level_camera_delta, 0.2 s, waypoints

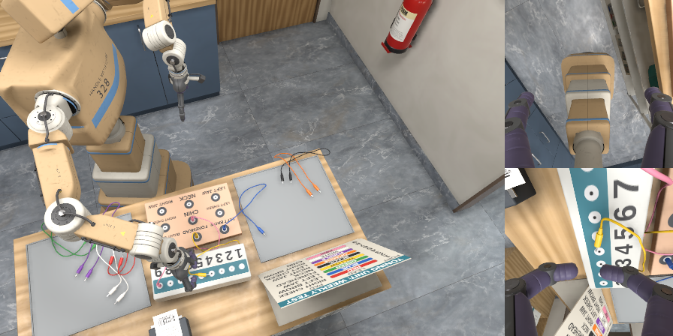R -140 1155 246, 29 96 -5, -4 6 100, 23, tips 0 -20 130, 0 19 131. L -214 1044 844, 0 100 0, 0 0 -100, 126, tips 0 75 146, 0 -74 147. Base. Camera 1310, 3 88 48, 100 -3 0

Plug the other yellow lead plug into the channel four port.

R504510510507512496499t500500500i500500500 L500500500 B500500500
